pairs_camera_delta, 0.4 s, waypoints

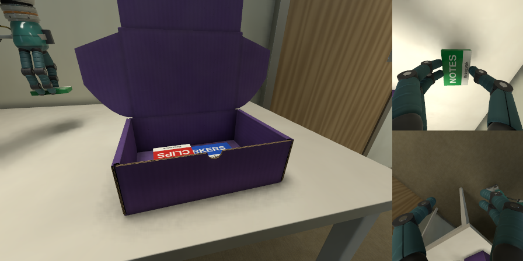R 618 -1 164, 0 91 41, -44 37 -82, 84, tips 0 -51 146, 12 50 146, -12 50 146. L -397 -122 452, 0 89 46, -36 -43 83, 47, tips 0 30 146, 12 -36 146, -12 -34 147. Base. Head 0 24. Camera 198, 0 -91 -41

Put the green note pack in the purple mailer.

R: position x=+0 y=+0 z=+0 grip=+1 thumb thumb_x=+0 thumb_y=+0 thumb_z=+0 index index_x=+0 index_y=+0 index_z=+0 middle middle_x=+0 middle_y=+0 middle_z=+0 | L: position x=+48 y=+54 z=-135 rotation rx=+0.1 ry=+1.4 rz=+0.5 grip=-15 thumb thumb_x=+0 thumb_y=-12 thumb_z=-3 index index_x=+0 index_y=+4 index_z=-1 middle middle_x=+0 middle_y=+14 middle_z=-2
